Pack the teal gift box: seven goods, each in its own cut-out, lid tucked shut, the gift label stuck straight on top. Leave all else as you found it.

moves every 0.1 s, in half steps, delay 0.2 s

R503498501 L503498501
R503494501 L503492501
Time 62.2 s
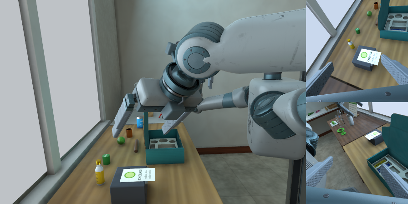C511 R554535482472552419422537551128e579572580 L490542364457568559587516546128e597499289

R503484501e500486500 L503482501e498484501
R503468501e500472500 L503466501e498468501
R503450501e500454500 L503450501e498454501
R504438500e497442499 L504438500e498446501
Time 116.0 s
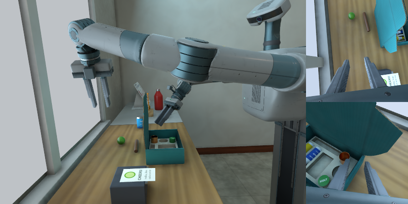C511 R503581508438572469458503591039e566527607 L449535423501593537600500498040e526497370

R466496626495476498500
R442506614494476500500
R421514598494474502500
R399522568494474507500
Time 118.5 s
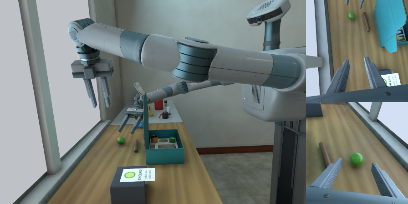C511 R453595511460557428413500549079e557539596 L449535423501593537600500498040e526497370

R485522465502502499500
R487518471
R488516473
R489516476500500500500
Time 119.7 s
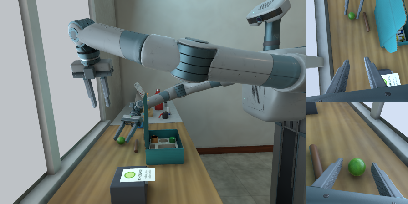C511 R448602500460558429413500549076e549544586 L449535423501593537600500498040e526497370

R504496499500500500497
hold
R502496499500500500497
hold
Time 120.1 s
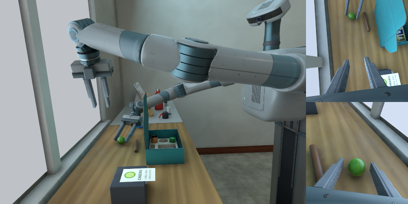C511 R448602500460558428413500549070e549544586 L449535423501593537600500498040e526497370

R502498499501500502497
hold
R504498499500500500497
hold
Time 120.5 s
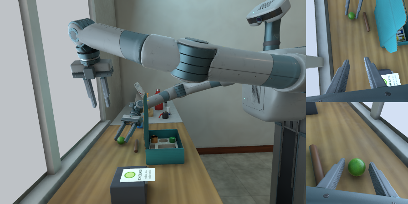C511 R448602500460557429413500549064e549544586 L449535423501593537600500498040e526497370

R502498499500500500497
hold
R502498499500500500497
hold
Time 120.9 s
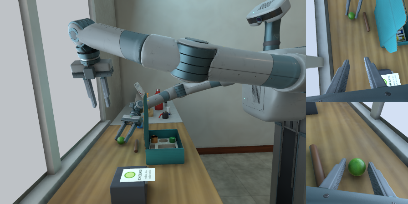C511 R448602500460557428413500549058e549544586 L449535423501593537600500498040e526497370

R504496499500500500497
hold
R502496499500500500497
hold
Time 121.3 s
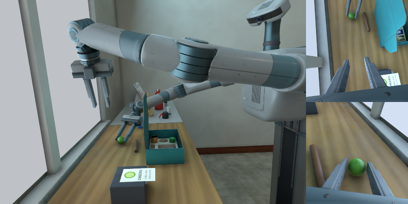C511 R448602500460557428413500549052e549544586 L449535423501593537600500498040e526497370

R502498499500500500497
hold
R502498499501500502497
hold
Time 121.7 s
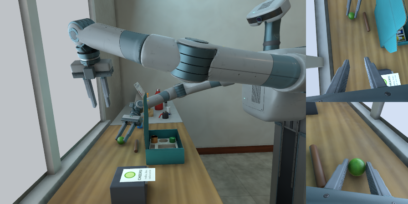C511 R448602500460557428413501549047e549544586 L449535423501593537600500498040e526497370

R502498499500500500497
R502498499500500500497
R502498499500500500497
R504498499500500500497
R504498499500500500497
R502498499500500500497
R502498499500500500497
R503488501502500499497
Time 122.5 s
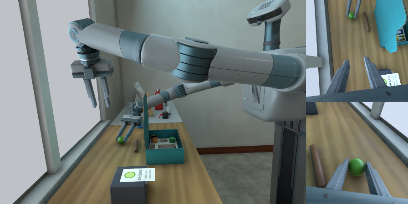C511 R448602500460557428413500549044e549544586 L449535423501593537600500498040e526497370

R505468502502500499497
R515450516503504497497
R534442539507512489497
R557444560510516481497
R577448580514518475497
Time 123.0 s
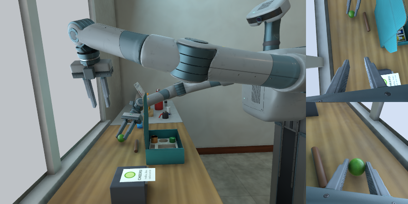C511 R449598502460559429413501550044e550541587 L449535423501593537600500498040e526497370

R591452590515518471497e551410568
R597454594515518471497e559412567
R602454594515518471497
R607454590515518471497
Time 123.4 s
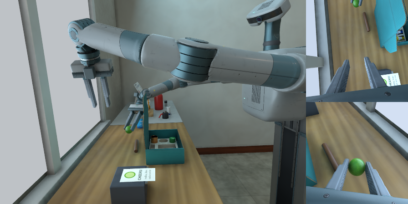C511 R462589517462570439420509560044e559523601 L449535423501593537600500498040e526497370

R611450585517520470497
R614448577518524470500
R616446559522530468497
R619444532526538471497
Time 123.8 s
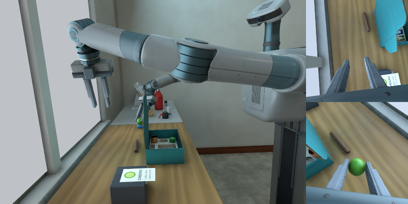C511 R477583529467579449428514568044e568515609 L449535423501593537600500498040e526498371

R609446495526546478497
R590454456526550488497
R570464425523552500497e444448459
R551476397521552509497e410450436
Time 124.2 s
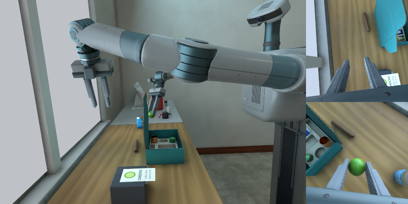C511 R495574534470589466447514584044e577506615 L449535423501593537600500498040e526498371

R539486383516552520497e382460408
R532500375512550526497e362478383
R527512372507548531497e350496357
R525530378504546535497e347524337
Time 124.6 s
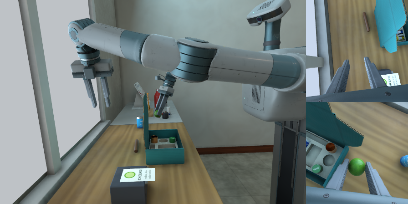C511 R503571519458590488473500596044e566498607 L449535423501593537600500498040e526497371

R524550388501540536497e360552331
R521572409499532532497
R520584433497524527500
R515582460498516518500
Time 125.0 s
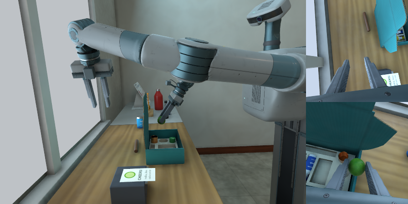C511 R507577500441581504498494600044e543499582 L449535423501593537600500498040e526497371

R512566481e475568452
R508540493
hold
R502504499500500500497
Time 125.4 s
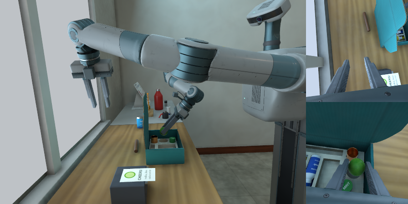C511 R509590493434574509507495600044e532514566 L449535423501593537600500498040e526497370

R502498499500500500497
R502498499500500500497
R503498501500500500497
R503498501500500500497
R503498501500500500497
R502498499500500500497
R502498499500500500497
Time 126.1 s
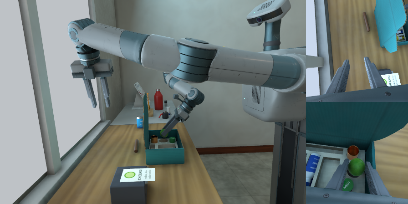C511 R509591493434574509507495600044e531516565 L449535423501593537600500498040e526497371

R502498499501500502497
R503498501501500502497
R503498501500500500497
R501500502500502500497
R500504500500502500497
R498508501498504501497
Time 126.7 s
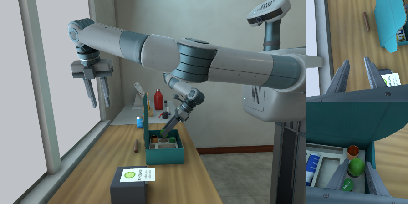C511 R509591493433574509507495600044e531516564 L449535423501593537600500498040e526497371

R498510501498504501497
R496512501500506500497
R498512501500506500497
R497512499501506502497 L504498500
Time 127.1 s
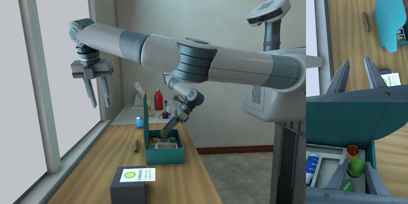C511 R508593493434574510510495599044e531517564 L449535423501593537600500498040e526497371

R498512501501504502497
R498514501500502500497
R501514502500502500500
R501514502
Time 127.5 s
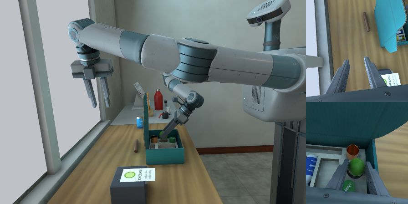C511 R507595493434574512512495599044e531519563 L449535422501593537600500498040e526497371

R503514501
R502514499
R502512499e500506500
R502510499500500500497e499502498
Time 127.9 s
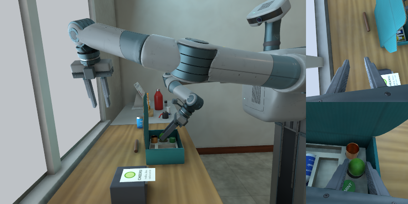C511 R507598494434574513513495599044e531522563 L449535423501593537600500498040e526498370

R502504499500500500504
hold
hold
hold
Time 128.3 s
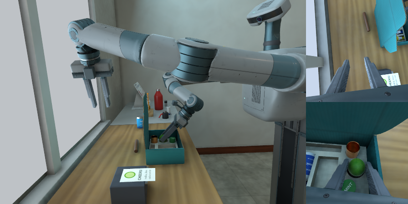C511 R507599493434574513513495599048e531522562 L449535423501593537600500498040e526497370

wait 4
R508480499
R516460498500500500497
R526436496501494497500
R531426497504488492500e504436516 Le499500509
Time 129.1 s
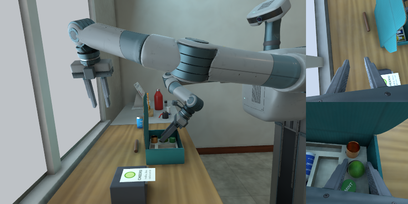C511 R507599493434574513513495599048e531522562 L449535423501593537600500498040e526497370

R525434499506474483500e515422535
R517452506510462475500e529418560
R508460521510452469500e551416590
R499460537508444465500
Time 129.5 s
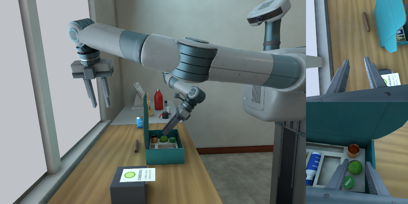C511 R511589493436576510507493600045e531514564 L449535422501593537600500498040e526497370

R489452557506442466500
R480448578503440467500
R469452595500442470500
R461460607496446474500
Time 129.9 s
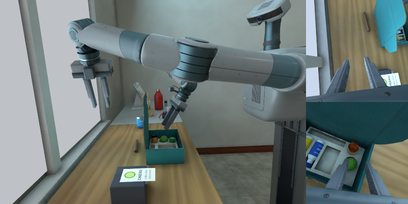C511 R511582498450587498477488597045e541500580 L449535422501593538600500498040e526497370

R452476612494448479500e602498594
R444490613493448481500e580510570
R436510607492446484500
R427524596490444485500
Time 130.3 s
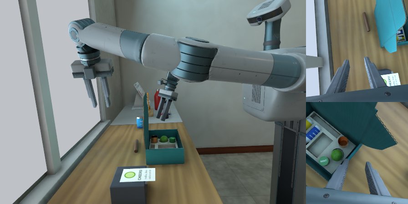C511 R505576514468594485447495585045e559495600 L449535423501593537600500498040e526497370

R419540569487440488500
R413550537485436493500
R412552494480432497500
R416550459477432502500
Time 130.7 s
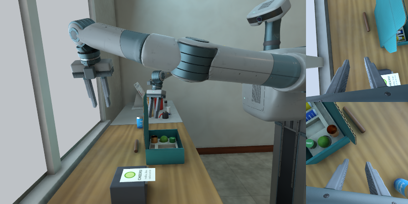C511 R494579530484595472424506565045e566500606 L449535423501593537600500498040e526497370

R420540423476434505500
R428530399476440509500
R441518388476446509500
R456508393478454510500
